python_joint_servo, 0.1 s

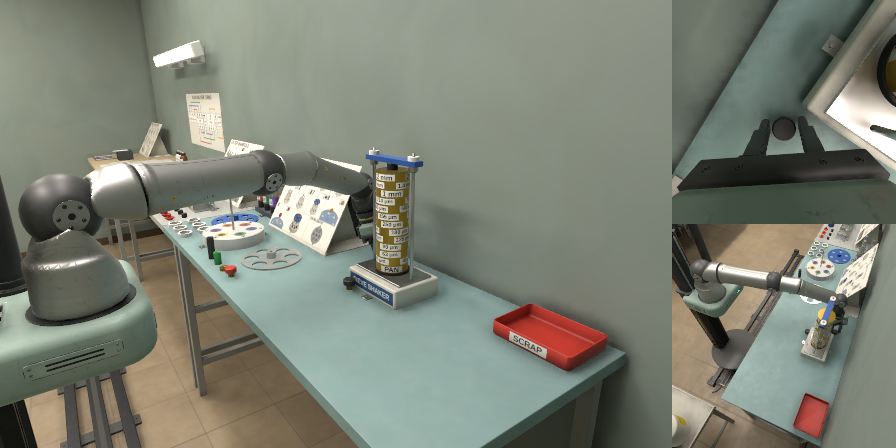R joints -10 84 19 28 -37 65 76, 787 132 23, 17 -21 -96, -77 -63 0, 40. Torso joints 579. Base. Camera 44 -810 500, 51 81 -29, 84 -54 -3
arm.servo_j([-0.170, 1.471, 0.336, 0.486, -0.646, 1.130, 1.332])
arm.gripper.move(0.040)
torso.move(0.579)
base.move(0.000, 0.000, 0.000)

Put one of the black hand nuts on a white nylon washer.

arm.servo_j([-0.171, 1.482, 0.334, 0.475, -0.646, 1.127, 1.329])
